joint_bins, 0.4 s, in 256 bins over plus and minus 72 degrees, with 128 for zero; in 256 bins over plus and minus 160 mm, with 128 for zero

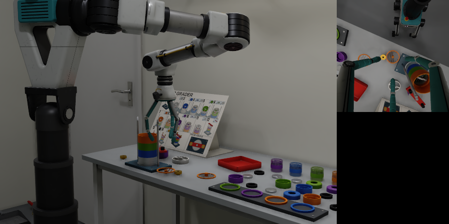R joints 80 53 -106 129 70 -76 16, 429 -178 941, 0 0 -100, 44 90 -1, 83, tips 0 -48 199, 42 24 200, -42 24 200. Torso joints 496. Base. Camera -1041 -951 1283, 88 45 -14, 46 -89 -1

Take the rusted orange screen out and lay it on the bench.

117 124 124 118 117 136 128 122 128 128 128 128 128 128 128 128 128 128 128 128 128
